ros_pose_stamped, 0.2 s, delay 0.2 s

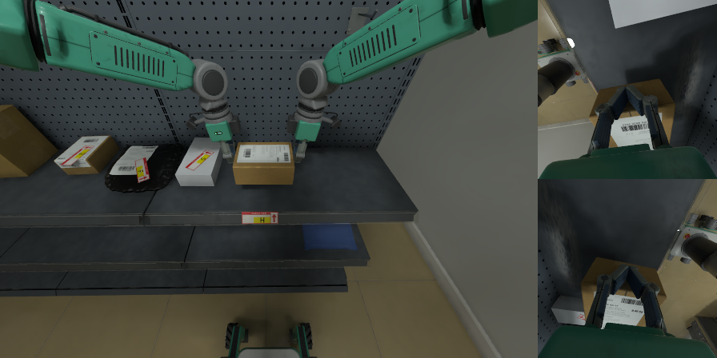R 554 -82 114, -1 12 -99, -100 0 1, 0. L 553 109 112, -1 -12 -99, 100 0 -1, 0. Base. Head 0 45. Camera 127 0 459, 70 0 -71, 0 -100 0
right_pose: {position: {x: 0.5537, y: -0.0821, z: 0.1137}, orientation: {x: -0.705, y: 0.707, z: 0.044, w: 0.038}}
right_gripper: {position: 0.0000}
left_pose: {position: {x: 0.5534, y: 0.1086, z: 0.1122}, orientation: {x: 0.705, y: 0.707, z: -0.046, w: 0.039}}
left_gripper: {position: 0.0000}
base: {forward: 0.0000, left: 0.0000, turn_left: 0.000}
head: {pan: -0.001, tilt: 0.786}

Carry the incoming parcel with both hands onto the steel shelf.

right_pose: {position: {x: 0.6056, y: -0.0668, z: 0.0754}, orientation: {x: -0.705, y: 0.706, z: 0.048, w: 0.049}}
left_pose: {position: {x: 0.6057, y: 0.1078, z: 0.0747}, orientation: {x: 0.705, y: 0.706, z: -0.050, w: 0.050}}
